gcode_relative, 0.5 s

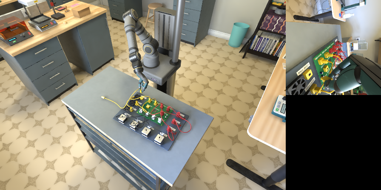R 414 184 949, 57 4 -82, -8 100 -1, 2, tips 14 29 105, 14 48 106, 5 38 52. Base. Camera 1008 718 1758, -51 -45 -73, -62 78 -5

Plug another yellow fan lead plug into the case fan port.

G91 G1 X-0.2 Y0.7 Z-4.2 A0.5 B-1.6 C0.0 S0.0
